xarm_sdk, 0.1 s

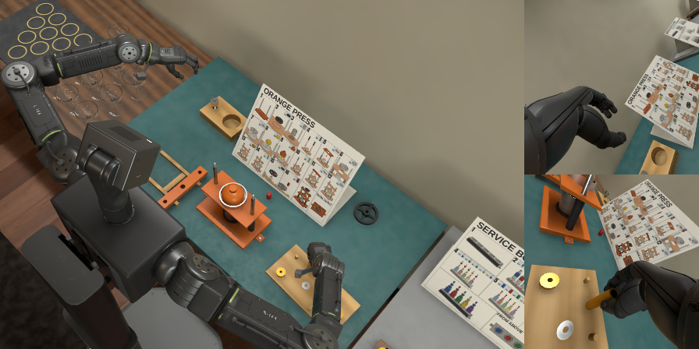R 472 -305 89, 0 0 -100, 71 71 0, 11, tips 13 27 104, 20 52 105, 5 50 105, -8 34 49, -18 34 44. L 561 312 376, 34 -25 -91, -74 52 -42, 34, tips 13 -16 105, 20 -62 105, 5 -63 106, -8 -34 55, -18 -33 49. Base. Camera -141 -567 1622, 41 32 -85, 68 -73 5
right.set_servo_cartesian([472.1, -304.7, 88.5, 180.0, -0.1, 135.2])
right.set_gripper_position(118)
right.move_thumb(12.9, 27.1, 104.2)
right.move_index(19.5, 51.7, 105.3)
right.move_middle(4.6, 50.1, 105.3)
right.move_ring(-8.1, 34.1, 49.0)
right.move_little(-17.9, 34.0, 44.1)
left.set_servo_cartesian([561.5, 312.5, 376.3, -155.1, -0.2, -125.3])
left.set_gripper_position(358)
left.move_thumb(12.8, -16.2, 104.7)
left.move_index(19.7, -62.4, 105.4)
left.move_middle(4.9, -62.9, 105.8)
left.move_ring(-8.3, -33.7, 55.1)
left.move_little(-18.1, -33.2, 49.5)
base.move(0.0, 0.0, 0.0)

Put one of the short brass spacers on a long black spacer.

right.set_servo_cartesian([478.4, -287.6, 128.2, 180.0, -0.1, 135.2])
right.set_gripper_position(0)
right.move_thumb(13.8, 41.4, 99.9)
right.move_index(19.0, 44.0, 103.2)
right.move_middle(5.1, 42.9, 101.4)
right.move_ring(-8.1, 34.8, 47.7)
right.move_little(-17.9, 34.7, 42.7)
left.set_servo_cartesian([561.2, 312.9, 376.4, -155.1, -0.1, -125.3])
left.move_thumb(13.0, -16.2, 104.7)
left.move_index(19.7, -62.5, 105.4)
left.move_middle(4.8, -62.9, 105.8)
left.move_ring(-8.3, -33.7, 54.8)
left.move_little(-18.1, -33.3, 49.0)
base.move(0.0, 0.1, 0.0)
